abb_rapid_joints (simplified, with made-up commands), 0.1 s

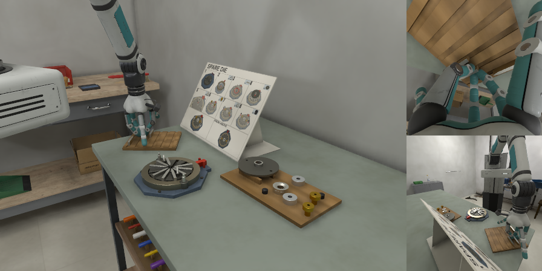R joints -21 63 83 1 30 -100, 633 229 30, 7 4 -100, -51 86 0, 7, tips 0 -11 147, 113 -36 130, 7 9 148, -7 9 148, -113 -37 129. Torso joints 857. Base. Camera -108 -552 433, 76 53 -37, 56 -83 -3
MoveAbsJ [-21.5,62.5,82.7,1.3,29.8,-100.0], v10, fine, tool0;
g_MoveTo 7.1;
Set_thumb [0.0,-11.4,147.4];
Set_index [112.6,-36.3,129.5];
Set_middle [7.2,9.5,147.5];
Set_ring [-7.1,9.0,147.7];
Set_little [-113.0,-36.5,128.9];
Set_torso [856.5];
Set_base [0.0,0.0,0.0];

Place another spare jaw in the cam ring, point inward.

MoveAbsJ [-21.5,62.5,82.8,1.3,29.7,-100.0], v10, fine, tool0;
g_MoveTo 0.0;
Set_thumb [0.0,-4.0,142.3];
Set_index [110.1,-35.8,131.5];
Set_middle [2.7,3.6,142.9];
Set_ring [-2.6,3.5,143.1];
Set_little [-109.0,-35.5,132.4];
Set_base [0.0,0.1,0.0];
